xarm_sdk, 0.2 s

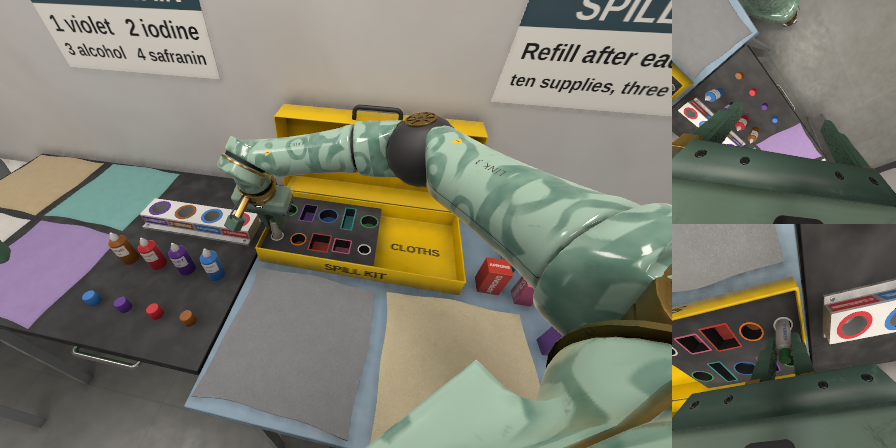R 601 -171 80, 18 -18 -97, 68 73 0, 21. L 485 226 319, 0 0 -100, 0 100 0, 110. Base. Head -31 46. Camera 121 -42 569, 59 -36 -72, -52 -85 0
right.set_servo_cartesian([601.5, -170.9, 80.2, -179.8, 14.7, 137.0])
right.set_gripper_position(159)
left.set_servo_cartesian([484.6, 225.6, 319.0, -180.0, 0.0, -179.9])
left.set_gripper_position(850)
base.move(0.0, 0.0, 0.0)
head.move(-31.5, 45.8)

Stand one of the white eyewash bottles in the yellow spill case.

right.set_servo_cartesian([602.1, -170.9, 73.8, -179.8, 14.7, 137.1])
right.set_gripper_position(113)
